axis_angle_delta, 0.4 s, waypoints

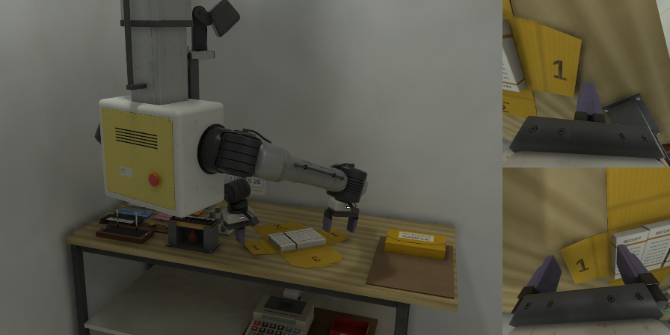R 624 -234 50, -14 8 -99, -84 52 16, 92. L 352 1 43, 7 -5 -100, -85 53 -8, 0. Base. Camera -979 -1010 772, 78 57 -27, 59 -81 1

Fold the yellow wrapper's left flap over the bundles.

right position: 0.0 -0.2 -1.4; rotation: 0.68 0.73 0.00 2.5; gripper: 9.2
left position: 0.2 -0.3 -1.6
base: 0.0 0.0 0.0
